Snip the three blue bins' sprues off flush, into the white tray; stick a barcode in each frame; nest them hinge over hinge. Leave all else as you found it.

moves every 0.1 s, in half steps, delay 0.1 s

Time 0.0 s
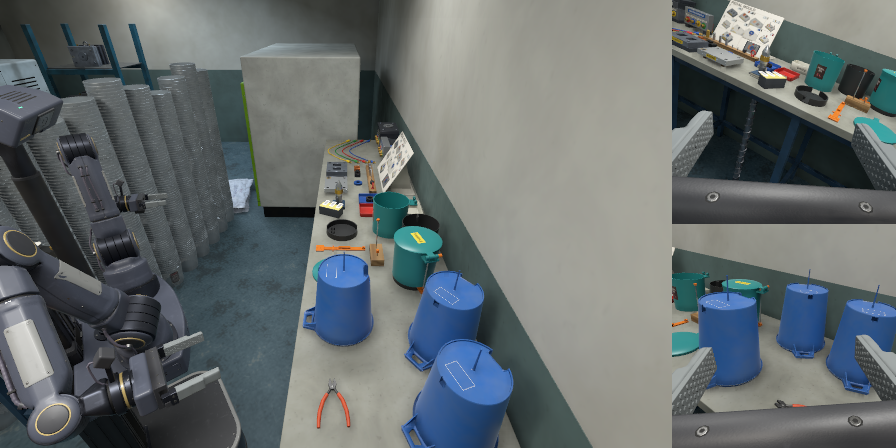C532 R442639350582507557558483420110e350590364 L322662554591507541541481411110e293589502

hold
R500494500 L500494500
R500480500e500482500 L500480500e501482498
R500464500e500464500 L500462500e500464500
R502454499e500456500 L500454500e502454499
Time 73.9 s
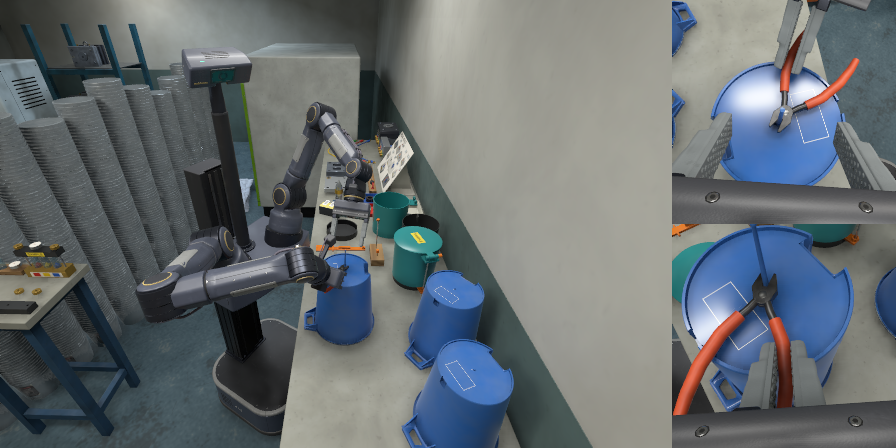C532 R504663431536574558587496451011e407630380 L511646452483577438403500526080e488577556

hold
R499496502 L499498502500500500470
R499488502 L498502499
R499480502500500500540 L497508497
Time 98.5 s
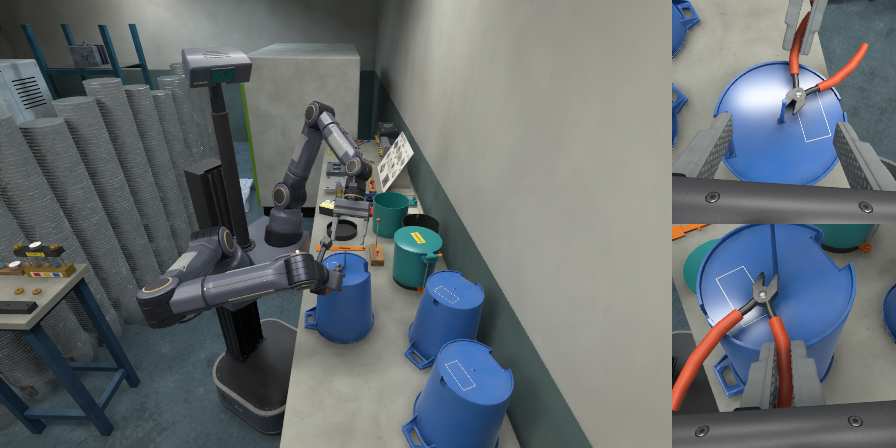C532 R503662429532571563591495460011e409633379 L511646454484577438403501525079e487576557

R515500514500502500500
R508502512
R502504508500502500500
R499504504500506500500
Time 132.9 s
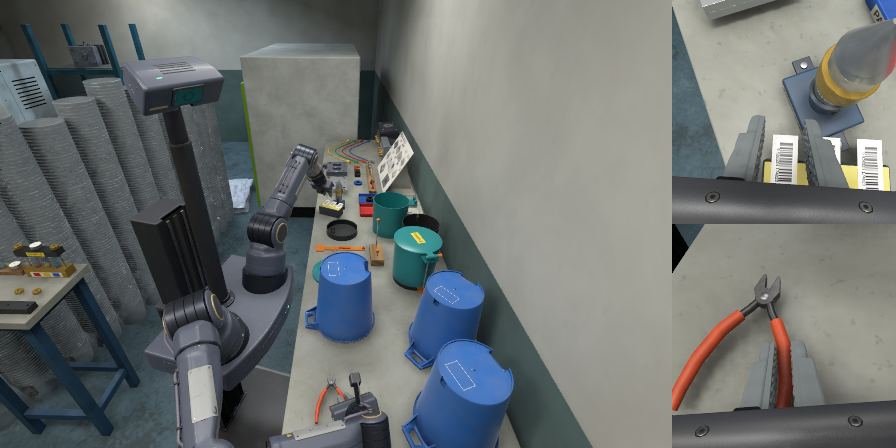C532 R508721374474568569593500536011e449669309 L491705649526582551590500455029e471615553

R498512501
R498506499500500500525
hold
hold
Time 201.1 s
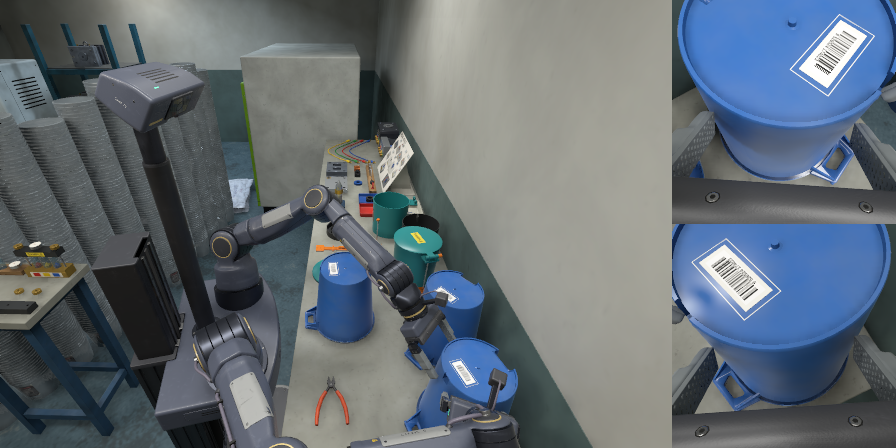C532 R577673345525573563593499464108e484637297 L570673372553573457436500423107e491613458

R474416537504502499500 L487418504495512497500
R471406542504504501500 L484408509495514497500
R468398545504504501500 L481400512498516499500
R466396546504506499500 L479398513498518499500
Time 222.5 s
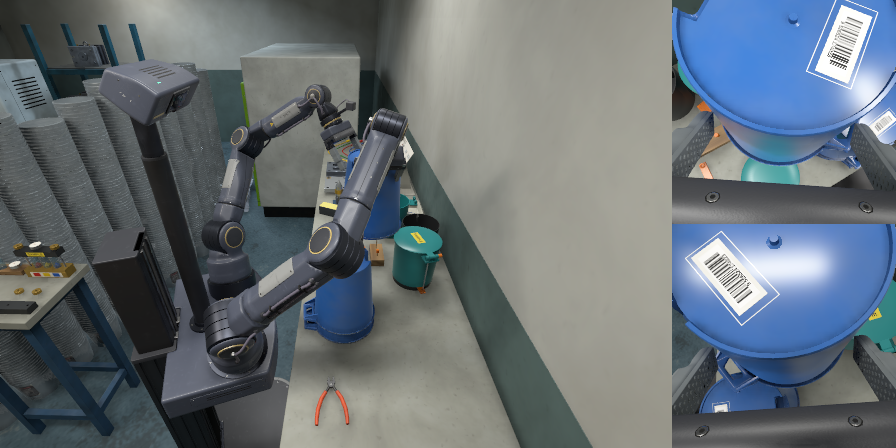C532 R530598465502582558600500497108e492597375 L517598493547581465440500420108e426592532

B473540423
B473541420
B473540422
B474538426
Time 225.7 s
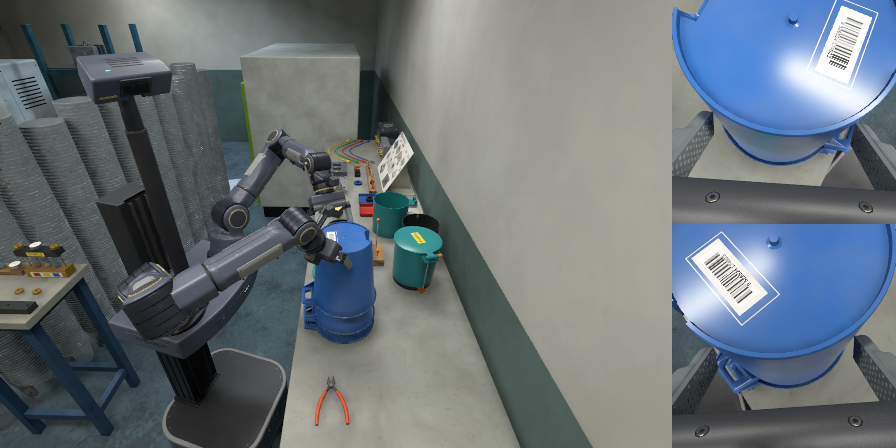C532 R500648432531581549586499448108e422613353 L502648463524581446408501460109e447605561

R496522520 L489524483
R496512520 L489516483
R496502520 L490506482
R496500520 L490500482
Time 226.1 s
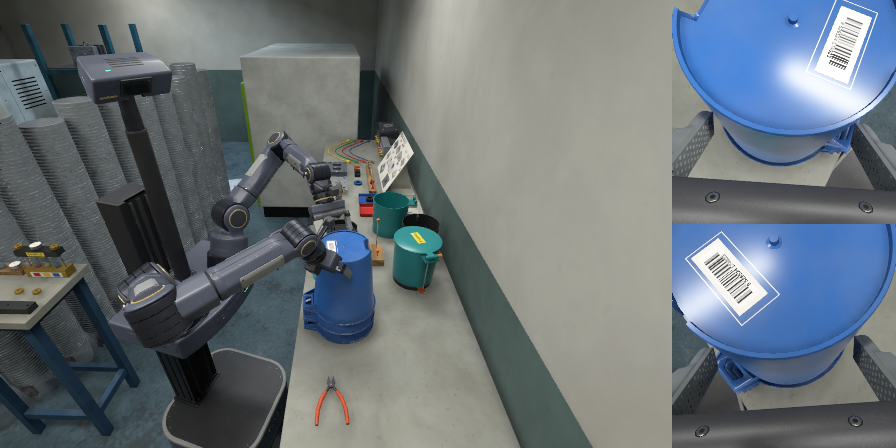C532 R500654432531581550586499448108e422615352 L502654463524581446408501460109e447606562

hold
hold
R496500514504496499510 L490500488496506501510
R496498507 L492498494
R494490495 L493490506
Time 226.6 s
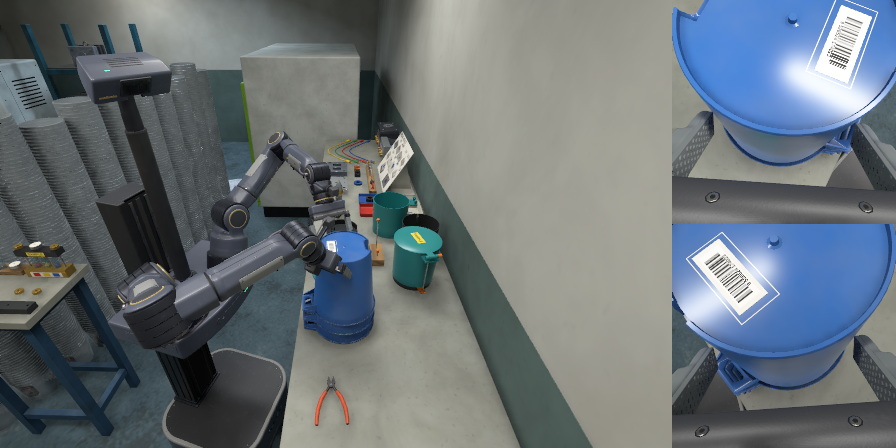C532 R500654432531581550586499449108e422615351 L502654463524580445408500460107e447607563

R493476483 L494478516498506501500
R493450475 L499456525
R488432474 L501436525502502501500
R476430468 L509436531509502503500
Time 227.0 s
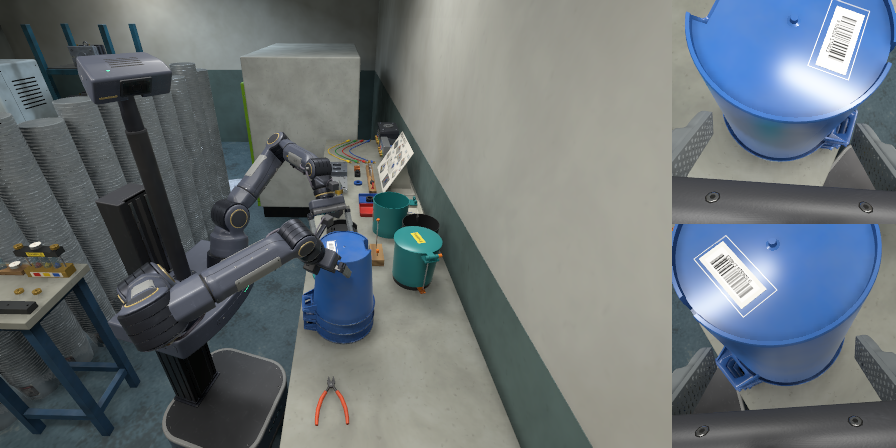C532 R499648429531580552586499450110e420614351 L502649467522580444407500463110e445608565

R460440456 L518448539517500507500
R438450445 L525456549524498510500
R421460446 L525462555528496508500
R420462455 L519466549525496507500
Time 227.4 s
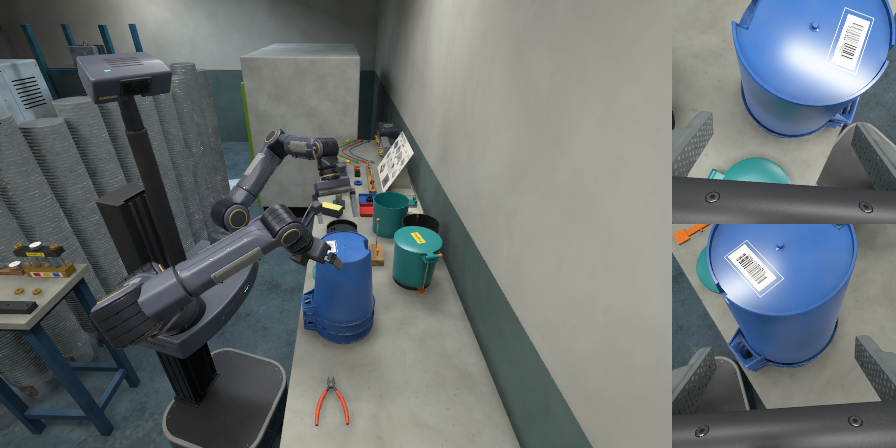C532 R488634418531580552586499450110e405608346 L507636477518588456407500462110e446602559

R430464467 L512474534518496505500
R450474479 L505486517
R469484488
L499498502502500499500
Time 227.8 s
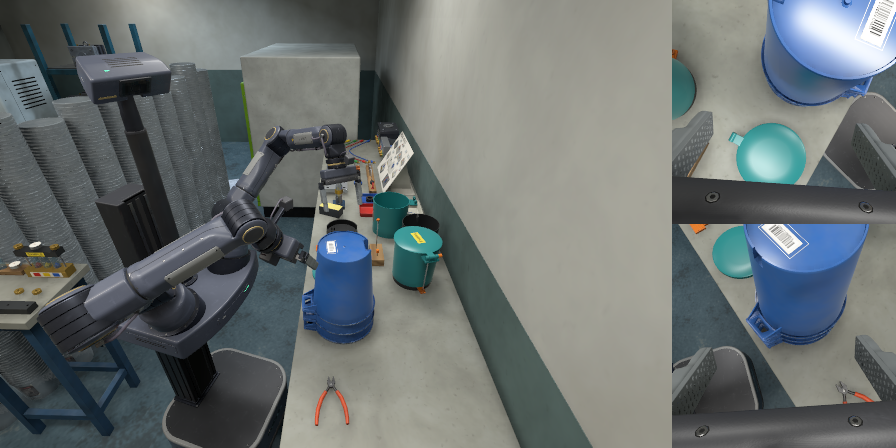C532 R476628412531580552586499450110e395606343 L509631483515593466408501460110e447599556

hold
hold
hold
hold
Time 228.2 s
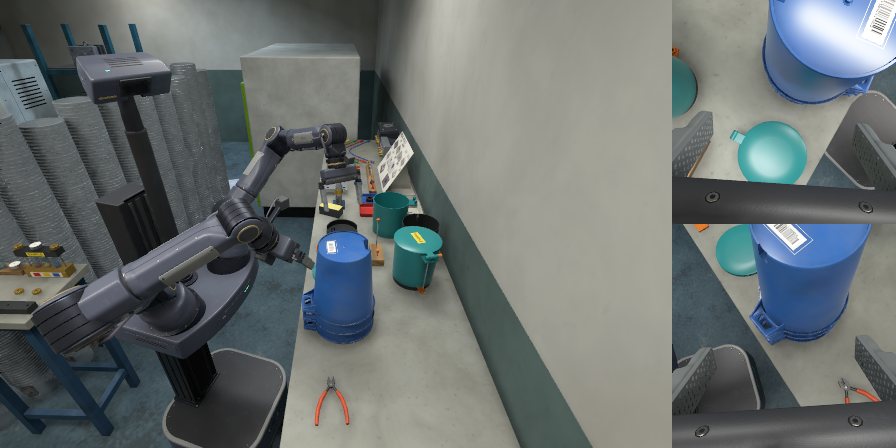C532 R475627411530580552587500450110e394606343 L509631483515593467408501460110e447599555

hold
R496498499 L498500499
R495500497 L497500497
R497500497 L497500497
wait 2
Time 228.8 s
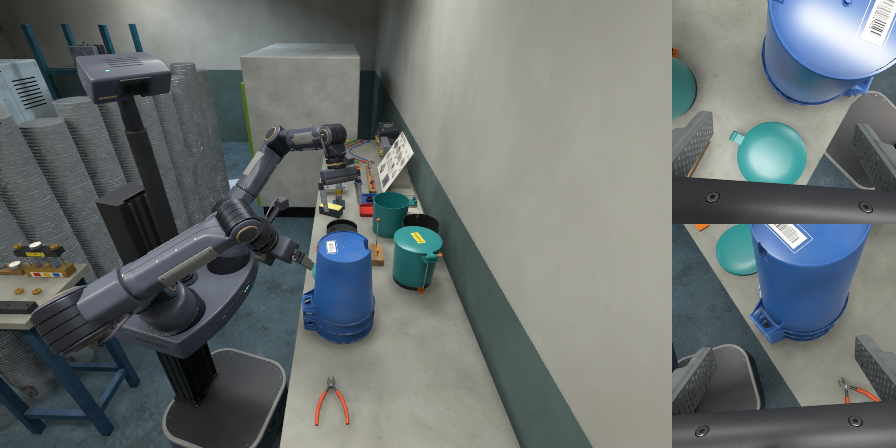C532 R475628411530580552587500450110e393606343 L509632482516593467408501460110e447599555

hold
hold
hold
hold
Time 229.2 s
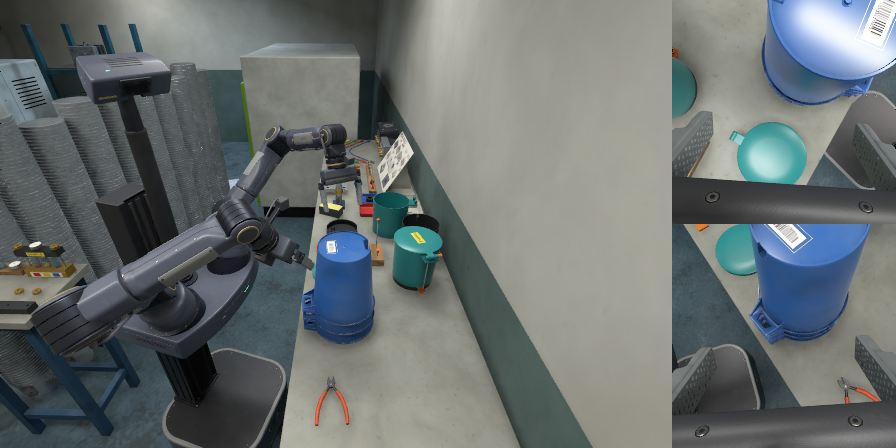C532 R475628411530580552587500450110e393606343 L509632482515593467408501460110e447599555

hold
hold
hold
hold
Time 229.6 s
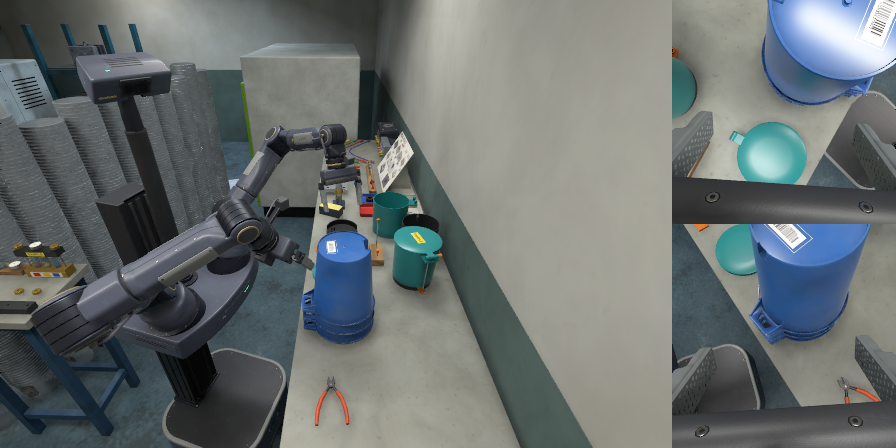C532 R475628411530580552587500450110e393606343 L509632482515593467408501460110e447599555

done
